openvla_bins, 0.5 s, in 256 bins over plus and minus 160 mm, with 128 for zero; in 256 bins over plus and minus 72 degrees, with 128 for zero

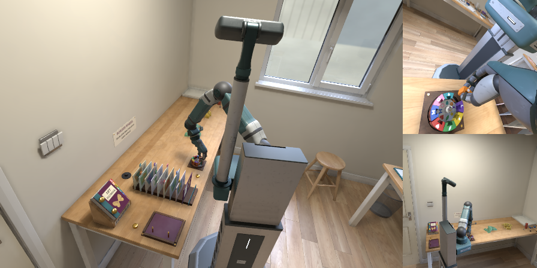R 0 155 1395, -6 78 62, 60 53 -60, 9, tips 16 32 124, 21 57 125, 4 55 125. Base. Camera 967, 9 -84 -53

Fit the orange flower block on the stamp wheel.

128 128 132 128 129 129 0 128 128 128 128 128 128 128 128 128 128 128 128
